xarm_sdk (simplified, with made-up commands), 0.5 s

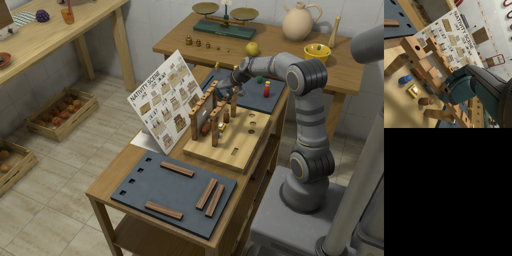R 455 -279 216, 0 -21 -98, 100 3 -1, 17, tips 12 25 105, 18 55 105, 3 54 105. Base. Camera 36 748 1052, 37 -65 -67, -89 -46 -5
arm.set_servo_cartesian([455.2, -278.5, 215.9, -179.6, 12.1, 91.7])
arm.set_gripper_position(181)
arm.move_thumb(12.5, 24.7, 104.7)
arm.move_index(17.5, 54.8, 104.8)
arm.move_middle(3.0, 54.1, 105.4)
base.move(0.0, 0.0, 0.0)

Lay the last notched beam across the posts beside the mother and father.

arm.set_servo_cartesian([456.5, -278.5, 211.2, -179.2, 12.6, 92.5])
arm.set_gripper_position(24)
arm.move_thumb(12.5, 28.4, 104.0)
arm.move_index(17.5, 53.4, 104.5)
arm.move_middle(3.1, 52.0, 104.7)
base.move(0.0, 0.2, 0.0)
